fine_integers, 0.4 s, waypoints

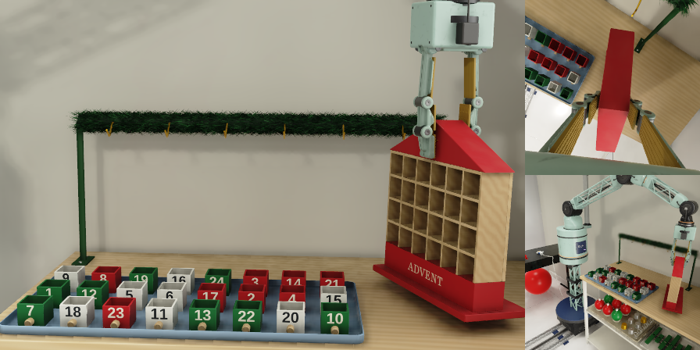R 1059 66 291, -1 -1 -100, 94 35 -1, 59. Base. Camera 796 -1362 448, -4 99 -15, 100 4 1
105914,6592,29115,-17902,-25788,132,5882,0,0,0

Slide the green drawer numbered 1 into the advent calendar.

107080,7167,29534,-14336,-27983,52,4926,-3,-15,2
